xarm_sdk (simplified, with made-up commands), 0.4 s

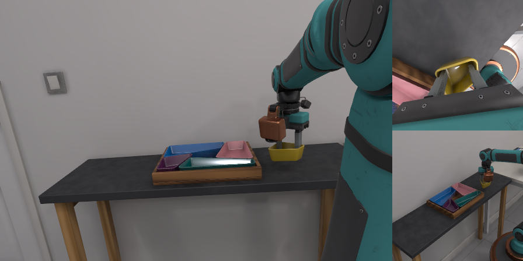R 454 -56 76, 1 -1 -100, -71 -70 0, 50. Camera -272 198 348, 97 5 -25, 3 -100 -9
arm.set_servo_cartesian([454.1, -55.8, 75.8, 179.9, -0.5, -45.2])
arm.set_gripper_position(384)

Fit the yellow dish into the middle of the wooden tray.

arm.set_servo_cartesian([466.2, -11.7, 107.8, 179.8, -0.3, -70.5])
arm.set_gripper_position(403)
